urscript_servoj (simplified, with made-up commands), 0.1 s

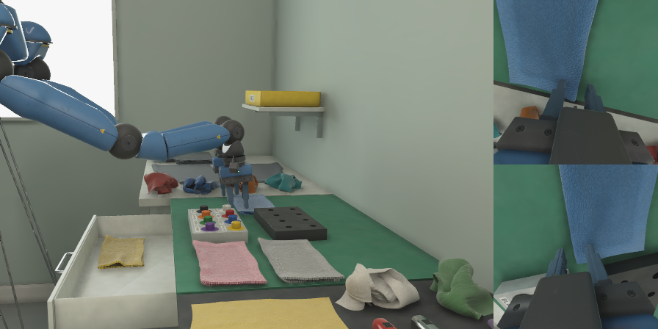R joints -17 54 45 -2 -94 -74, 712 -34 828, 10 0 -99, 99 0 10, 35. L joints -5 49 56 -1 -99 -85, 715 165 829, 10 0 -99, -99 0 -10, 35. Torso joints 554. Base. Camera 464 -1482 1181, 18 97 -15, 98 -18 1
right: servoj([-0.2914, 0.9485, 0.7835, -0.0305, -1.6354, -1.2865])
right: rq_move(161)
left: servoj([-0.0836, 0.8502, 0.9774, -0.0111, -1.7229, -1.4868])
left: rq_move(161)
set_torso([0.554])
set_base([0.000, 0.000, 0.0000])

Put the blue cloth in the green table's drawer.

right: servoj([-0.2907, 0.9492, 0.7547, -0.0302, -1.6056, -1.2861])
left: servoj([-0.0839, 0.8461, 0.9578, -0.0117, -1.6975, -1.4862])
